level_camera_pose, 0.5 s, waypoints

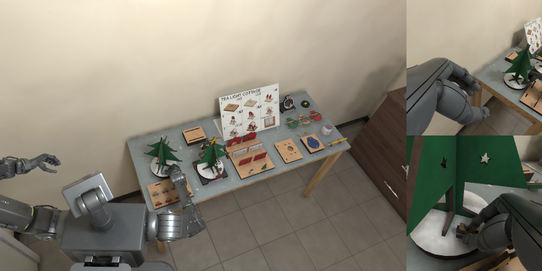R -122 1597 901, -49 85 17, 35 1 94, 0, tips 14 32 105, 15 49 106, 5 38 52, -9 36 47, -18 35 43. L -594 1217 695, 64 76 -6, -9 0 -100, 27, tips 13 -20 105, 18 -59 106, 4 -59 105, -10 -59 102, -23 -61 92. Base. Camera 2436, 4 80 59, 100 -5 0
R469899475451585517535501594000t500500500i500500500m500500500r500500500l500500500 L352804424564576494491500400027t500500500i500500500m500500500r500500500l500500500 B500500500

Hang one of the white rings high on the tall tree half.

R469899475451585517535501594009t499492499i498504499m500499508r500498503l500498504 L351804424564576495491501400027i500499499r500501500
